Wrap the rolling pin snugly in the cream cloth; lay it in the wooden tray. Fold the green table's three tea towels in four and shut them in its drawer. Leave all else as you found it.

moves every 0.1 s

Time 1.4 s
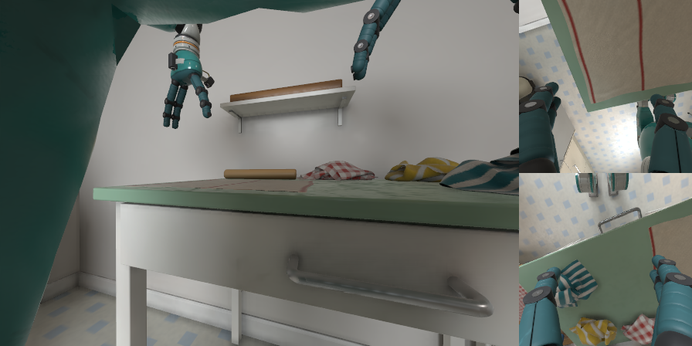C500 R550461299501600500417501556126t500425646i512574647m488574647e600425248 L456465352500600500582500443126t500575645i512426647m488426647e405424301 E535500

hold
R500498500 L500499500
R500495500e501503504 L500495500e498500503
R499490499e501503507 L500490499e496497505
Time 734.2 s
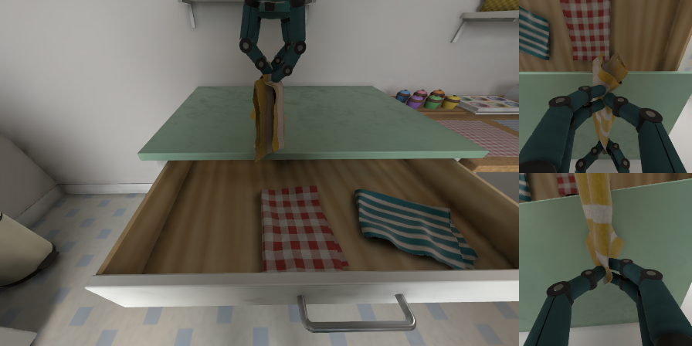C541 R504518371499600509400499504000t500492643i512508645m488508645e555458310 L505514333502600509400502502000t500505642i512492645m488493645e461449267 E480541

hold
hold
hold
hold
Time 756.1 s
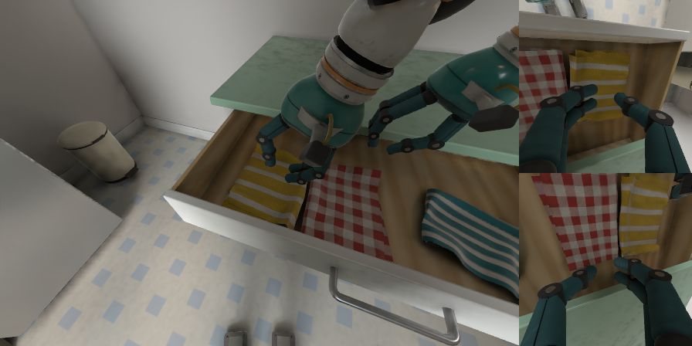C552 R557549308469594518411465530023t500479645i512520647m488520646e628467254 L509552297474596510410472532023t500521645i512481647m488481647e461461287 E500552

R523486478496500494500t500504499i500497499m500497499 L494489504498500495500
R523486478497500494500t500501500i500499500m500501500 L494489504498500495500m500501500
R523486478497501494500t500503499i500498499m500498499 L494489504498499495500t500499500
R523487478496501494500t500499500i500501500m500501500 L493489504498499495500
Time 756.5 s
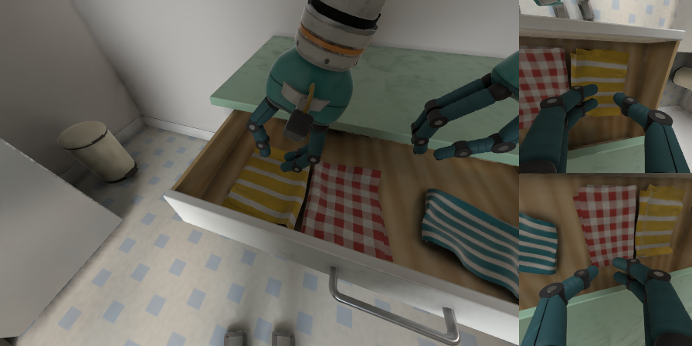C552 R568542298478597514409475532019t500482645i512518646m488519646e633458247 L507547298482598507407480532022t500520645i512481647m488482647e452457289 E500552

R523487478496500494500t500503500i500498500m500498500 L493489504498500495500i500501500
R523487478496500494500t500500501i500500501m500499501 L494489505498500495500m500501500
R525490477496500494500t500503499i500498500m500499500 L495490504498500496500t500496499i500503499m500504499
R526494477496500495500t500499500i500499500m500499500 L496492503498500496500t500499500i500501500m500501500
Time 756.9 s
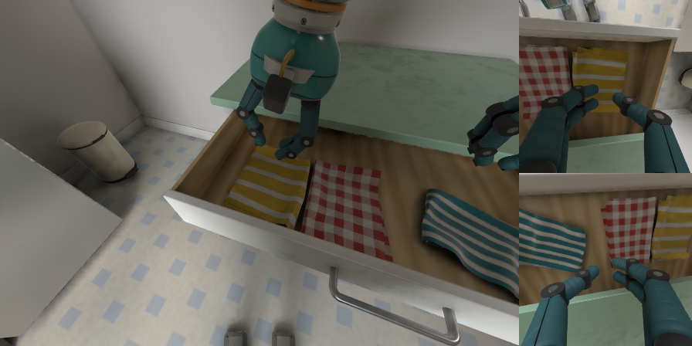C552 R579538288487599508407485533017t500483645i512517646m488518646e636451238 L505542300489599504406488533018t500518645i512483646m488483646e445455290 E500552

R526496476497500495500m500499500 L496492502498500496500t500497499i500503499m500503499
R526496476497500495500i500501500m500501500 L496492503498500496500t500501500i500499500m500501500
R526496476496500495500t500503500i500498500m500498500 L496492503498500496500t500500501i500500501m500499500
R527496477496500495500t500501500i500499500m500499500 L496492503499500496500t500501500i500499500m500499500
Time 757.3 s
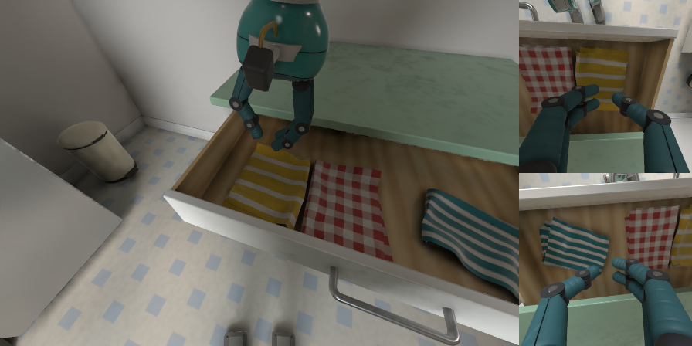C552 R591536278495600504406494534016t500483645i512516646m488517646e638444227 L503539301495600502406495533017t500518645i512483647m488484646e438453289 E500552

R527496477497500495500t500503499i500497499m500497499 L496491503499500496500t500497499i500502499m500502499
R525496478497500495500t500499500i500500501m500499500 L496492503498500496500t500499500i500501500m500501500
R515497486t500499501i500500501 L498495502499500497500m500500501
Lm500499501
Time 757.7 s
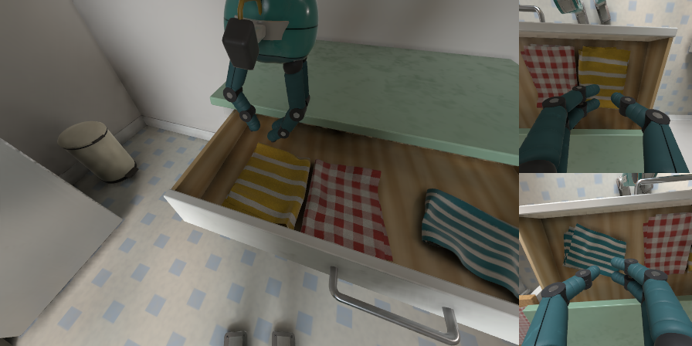C552 R599534270500600501406500534015t500483645i512516647m488516646e639438218 L502536302500600501406500533016t500517645i512484646m488484647e433452289 E500552

hold
hold
R500500500
hold
B500499499
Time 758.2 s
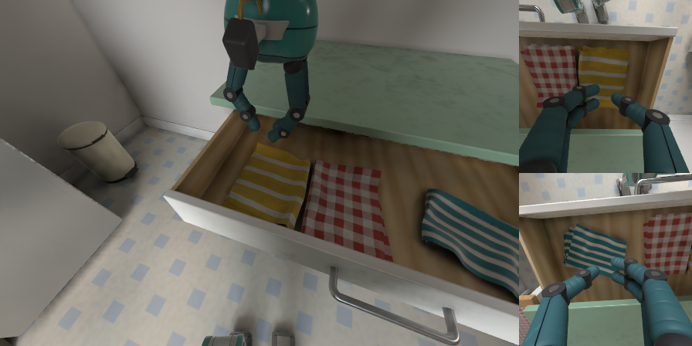C552 R599535270500600500406500534016t500483646i512516647m488516646e638438218 L502536302500600501406500533016t500517645i512484647m488484647e433452289 E500552

B500496497
B499491494
B498487491
B498483487
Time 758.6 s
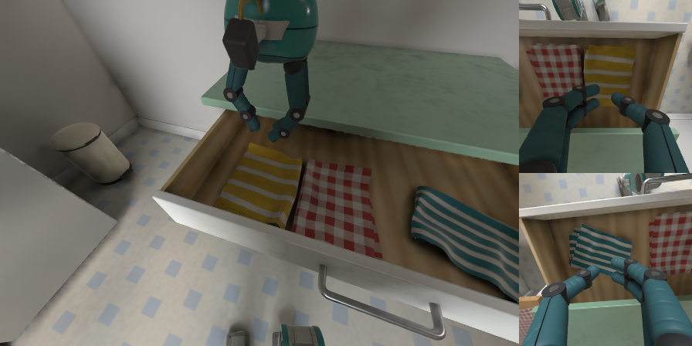C552 R599535270500600500406500534016t500483646i512516647m488516646e638438219 L502536302500600501406500533016t500517645i512484647m488484647e432452289 E500552

B497479484
B497476482
B497473480
B496470477
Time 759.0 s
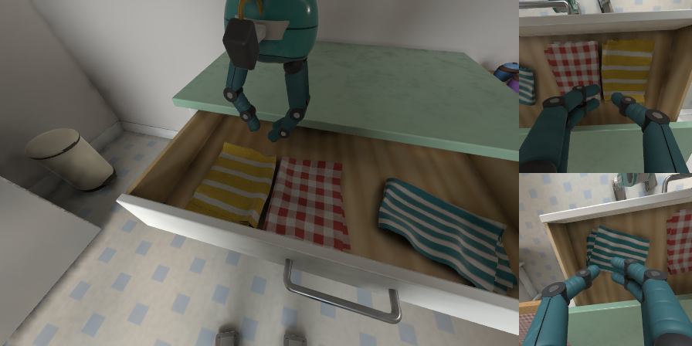C552 R599534270500600500406500534016t500483646i512516647m488516646e637438220 L502536302500600501406500533016t500517645i512484647m488484647e431452289 E500552

B495467476
B495465474
B495464473
B495464472
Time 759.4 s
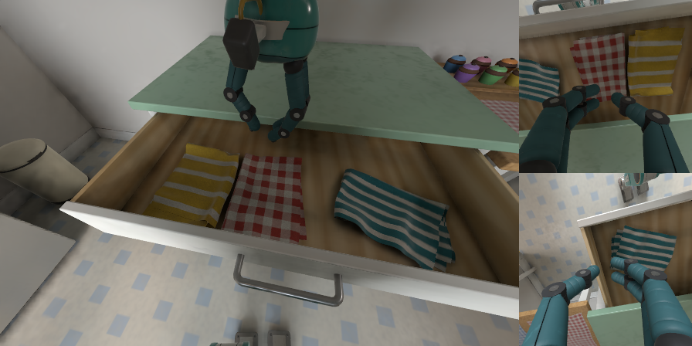C552 R599535270500600500406500534016t500483646i512516647m488516646e636438220 L502536302500600501406500533016t500517645i512484647m488484647e430452288 E500552

B495463472
B496463473
B496464473
B495465474
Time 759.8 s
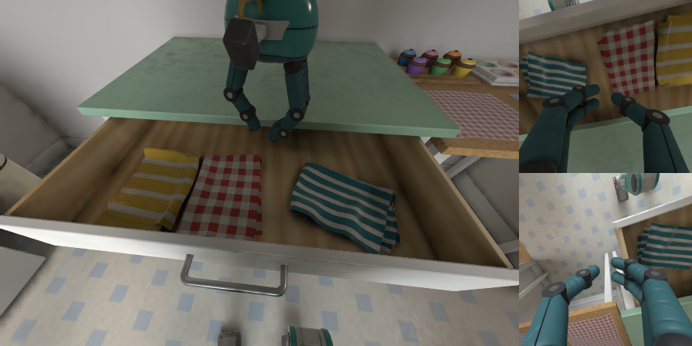C552 R599535270500600500406500534016t500483646i512516647m488516646e636438220 L502536302500600501406500533016t500517645i512484647m488484647e430452288 E500552

B495466475
B496469476
R500500500 B496472478
B497475481
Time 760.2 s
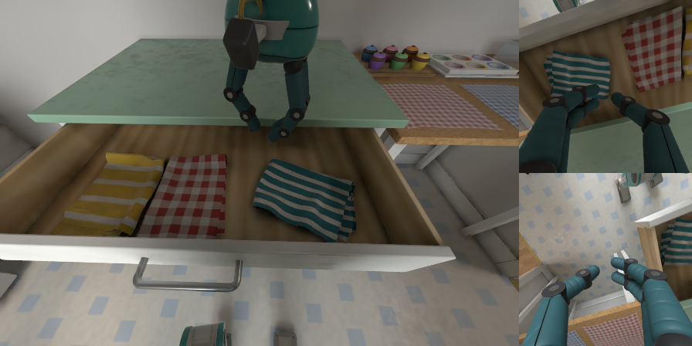C552 R599535270500600500406500534016t500483646i512516647m488516646e637438219 L502536302500600501406500533016t500517645i512484647m488484647e431452289 E500552

B497478484
B498481486
B498485489
B499490492
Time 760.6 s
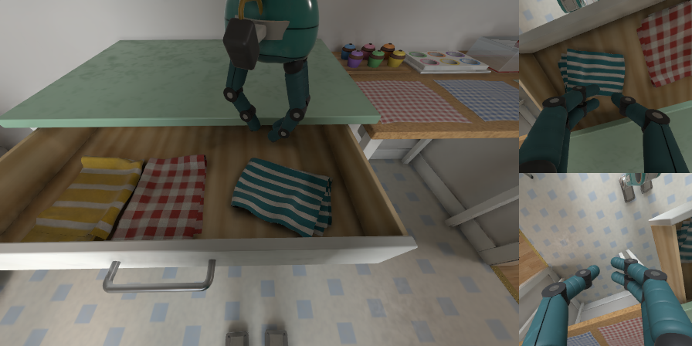C552 R599535270500600500406500534016t500483646i512516647m488516646e637438219 L502536302500600501406500533016t500517645i512484647m488484647e432452289 E500552

B499494496
hold
hold
hold
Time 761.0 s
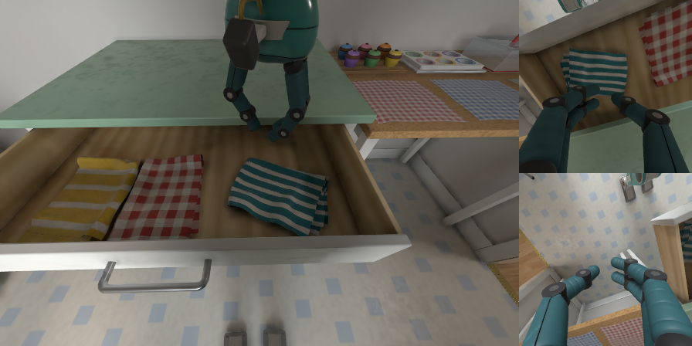C552 R599535270500600500406500534016t500483646i512516647m488516646e639438218 L502536302500600501406500533016t500517645i512484647m488484647e433452289 E500552

E494503
E482509
E475512
E479510
